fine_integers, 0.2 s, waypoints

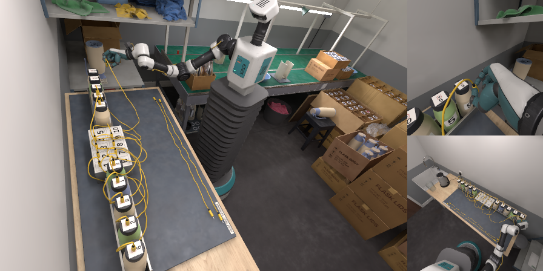R 611 -538 234, 70 -8 -71, 14 -96 24, 1, tips 17 36 106, 18 59 107, 7 45 62, -10 43 56, -22 42 51. Base. Camera 1122 546 870, -62 -39 -68, -68 71 21
61096,-53764,23441,27309,3309,11045,81,1674,3618,10592,1845,5867,10709,669,4532,6241,-1000,4283,5574,-2198,4182,5088,0,0,0

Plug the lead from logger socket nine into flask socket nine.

64133,-55419,24839,27359,279,12889,0,1773,4471,10141,1951,5118,10262,671,4540,6243,-991,4239,5569,-2145,4145,5086,6,-1,-2
